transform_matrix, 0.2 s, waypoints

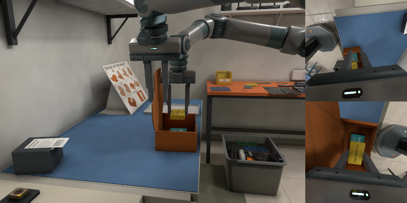R 635 28 112, 0 0 -100, -100 -3 0, 54. L 673 268 227, 1 -31 -95, 100 3 0, 29. Base. Camera 562 947 374, 18 -96 -23, -98 -18 -2
right matrix: 0.028 -1.000 0.001 0.635 -1.000 -0.028 0.001 0.028 -0.001 -0.001 -1.000 0.112; gripper: 0.054
left matrix: -0.033 0.999 0.009 0.673 0.951 0.034 -0.309 0.268 -0.309 -0.002 -0.951 0.227; gripper: 0.029
base: 0.000 0.000 0.000

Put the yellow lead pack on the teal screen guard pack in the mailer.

right matrix: 0.028 -1.000 0.000 0.636 -1.000 -0.028 0.000 0.029 0.000 0.000 -1.000 0.110; gripper: 0.051
left matrix: -0.034 0.999 0.008 0.673 0.951 0.035 -0.308 0.269 -0.308 -0.002 -0.951 0.227
